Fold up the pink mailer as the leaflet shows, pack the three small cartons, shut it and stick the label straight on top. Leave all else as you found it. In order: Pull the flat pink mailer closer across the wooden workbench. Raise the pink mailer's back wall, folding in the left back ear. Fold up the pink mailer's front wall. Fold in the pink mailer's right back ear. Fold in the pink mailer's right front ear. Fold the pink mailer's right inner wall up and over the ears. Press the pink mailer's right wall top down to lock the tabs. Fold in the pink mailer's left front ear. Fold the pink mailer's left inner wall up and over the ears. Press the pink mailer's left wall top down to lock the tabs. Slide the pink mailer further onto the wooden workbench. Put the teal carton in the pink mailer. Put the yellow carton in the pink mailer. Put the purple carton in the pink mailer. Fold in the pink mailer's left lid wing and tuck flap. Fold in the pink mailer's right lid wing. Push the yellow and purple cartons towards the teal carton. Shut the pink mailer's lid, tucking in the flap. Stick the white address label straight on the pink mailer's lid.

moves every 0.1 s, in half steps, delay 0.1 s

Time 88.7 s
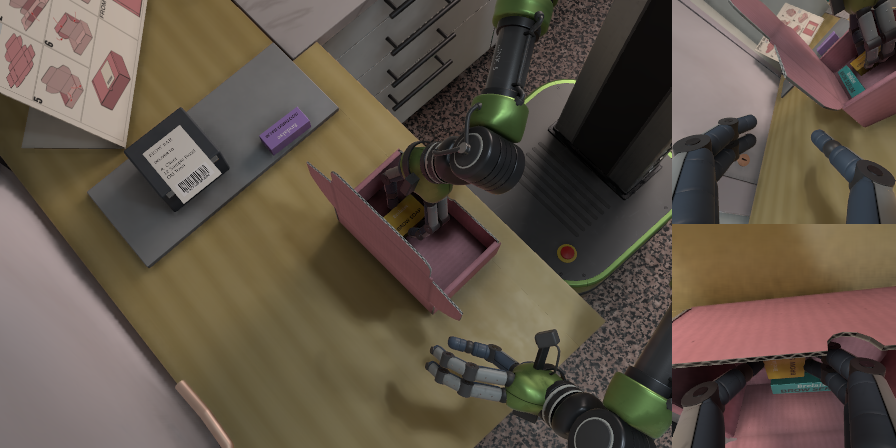C571 R505771342475594476568500427040t500471645i512528646m488528646e554699423 L517742283412521542539583540059t500539646i512463647m488462647e604687321

R501492504t500502500i500498500m500498500
R501468502t500499500i500501500m500501500
R501440502t500498500i500502500m500502500
R501412502t500497500i500503500m500503500
R501404504
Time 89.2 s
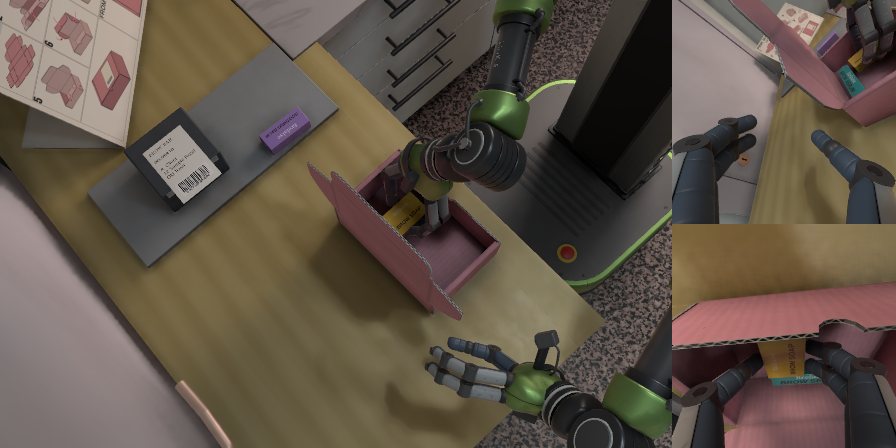C571 R505768342475594476568500427043t500470645i512529646m488529647e554699425 L517742283412521542539583540059t500539646i512463647m488462647e604687321

R501428502m500502500
R501464502t500499500
Rt500499500i500501500
Rt500499500
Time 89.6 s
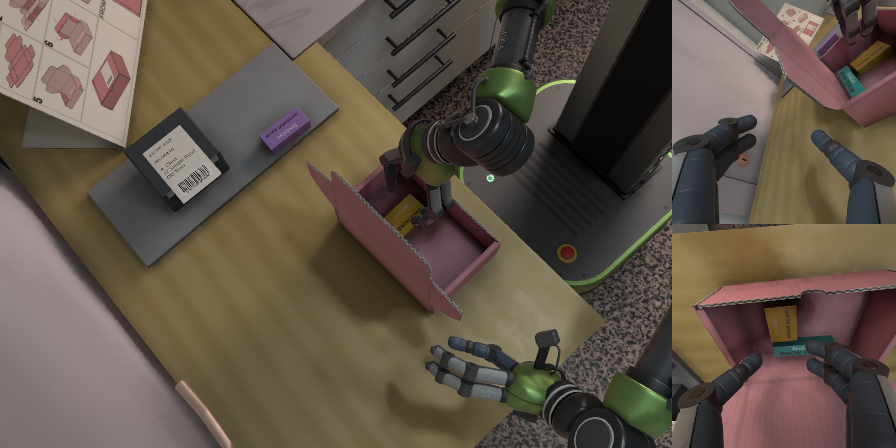C571 R505753342475594476568500427048t500467645i512532646m488532647e554699426 L517742283412521542539583540059t500539646i512463647m488462647e604687321

hold
R495498510t500497500i500503500m500503500
R463492544
R428488582t500498500m500502500
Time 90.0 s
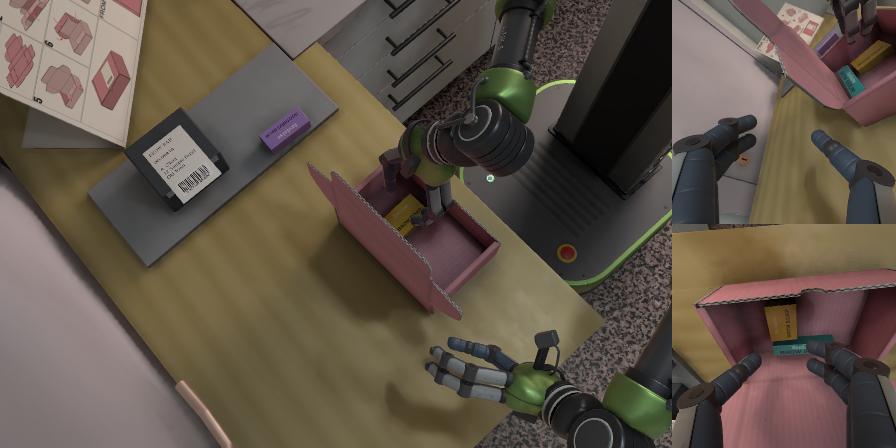C571 R505753342475594477568500427050t500466645i512533646m488533647e554699426 L517742283412521542539583540059t500539646i512463647m488462647e604687321

R404488608
R400492614498502501500
R403494611
R407496605501504502500
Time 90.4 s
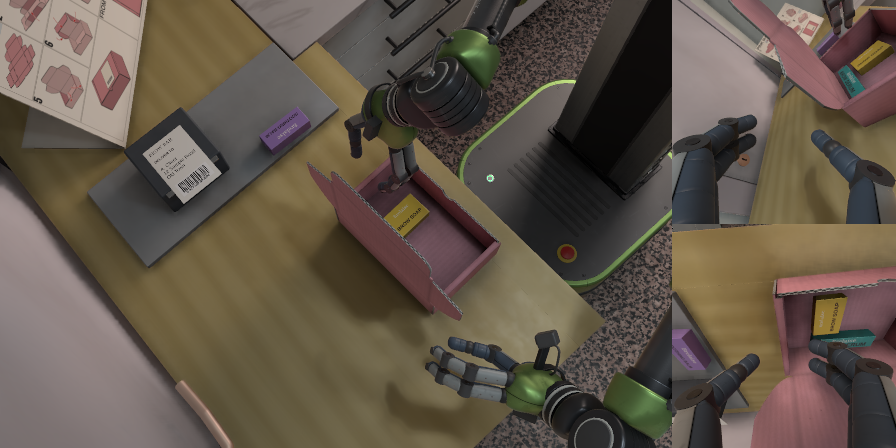C571 R490751358475594476568499427053t500464645i512535646m488534646e555701436 L517742283412521542539583540059t500539646i512463647m488462647e604687321

R405502595501504502500
R399510584501506502500
R383522563501508502500
R375532542501510502500
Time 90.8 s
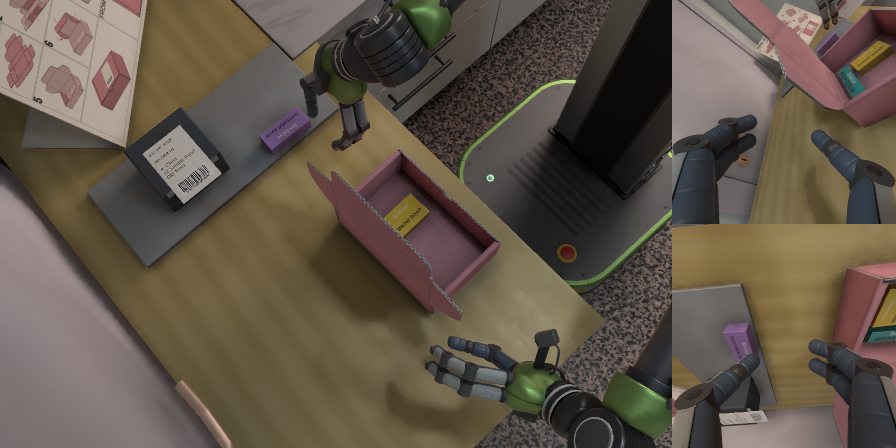C571 R472752375475594477566499425053t500464645i512535646m488534646e555702441 L517742283412521542539583540059t500539646i512463647m488462647e604687321

R406528522
hold
hold
hold
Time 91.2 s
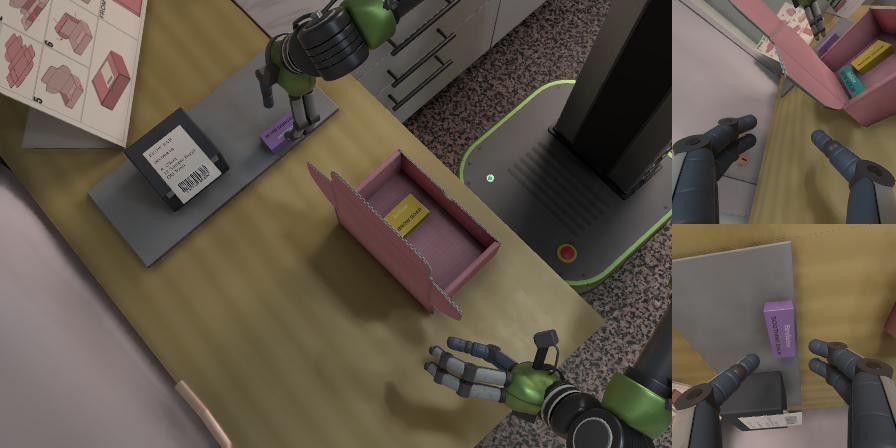C571 R455757381474594478563499422053t500464645i512535646m488534646e547700436 L517742283412521542539583540059t500539646i512463647m488462647e604687321

hold
R503498501
hold
R500510500t500505500i500495500m500495500
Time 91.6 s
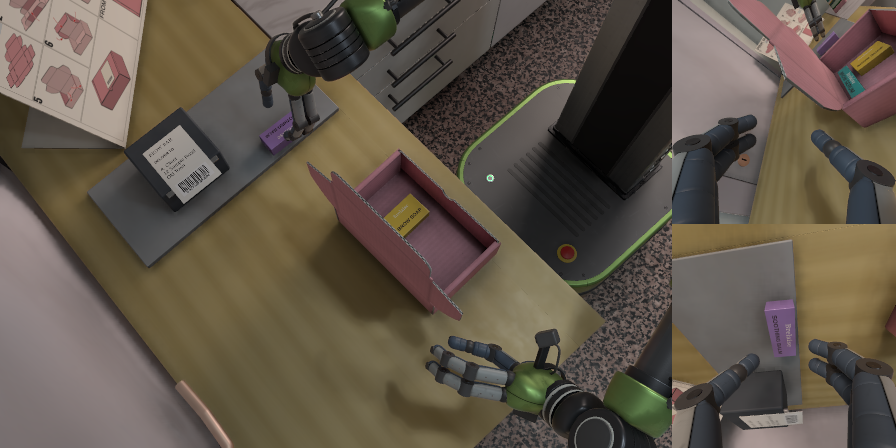C571 R455756381473594478563500422053t500464645i512535646m488534646e547700436 L517742283412521542539583540059t500539646i512463647m488462647e605687321

R503528501
R503544501t500505500m500495500
R503550503t500505500i500496500m500495500
R503544503t500505500i500496500m500495500
